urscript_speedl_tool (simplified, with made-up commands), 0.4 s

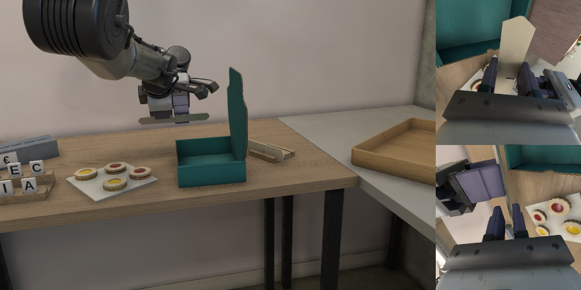R -151 210 923, -9 71 70, 9 71 -70, 16. L -107 233 967, 9 71 -70, 9 -70 -70, 35. Base. Camera 1181, -1 32 95, 100 4 0

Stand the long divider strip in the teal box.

right: speedl(in_tool([-0.001, 0.001, 0.062, 0.00, 0.00, 0.00]), a=5)
right: rq_move(211)
left: speedl(in_tool([0.000, 0.000, 0.000, 0.00, 0.00, 0.00]), a=5)
left: rq_move(166)
set_base([0.000, 0.000, 0.000])
